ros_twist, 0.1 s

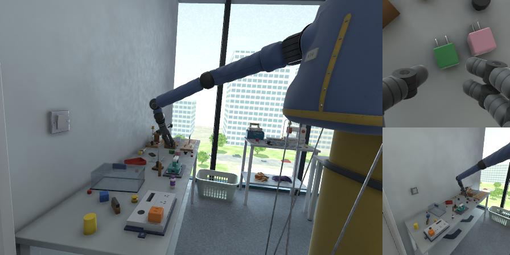R 638 -896 87, -34 -26 -90, -42 90 -10, 44, tips 0 -34 177, 15 33 178, -15 32 178. Base. Camera 700 582 464, -16 -98 -15, -99 15 7

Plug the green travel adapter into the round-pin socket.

twist: {linear: {x: 0.000, y: -0.019, z: -0.015}, angular: {x: 0.04, y: 0.11, z: 0.02}}
gripper: {position: 0.044}
thumb: {thumb_x: 0.000, thumb_y: 0.000, thumb_z: 0.000}
index: {index_x: 0.000, index_y: 0.000, index_z: 0.000}
middle: {middle_x: 0.000, middle_y: 0.000, middle_z: 0.000}
cmd_vel: {linear: {x: 0.000, y: 0.000}, angular: {z: 0.00}}
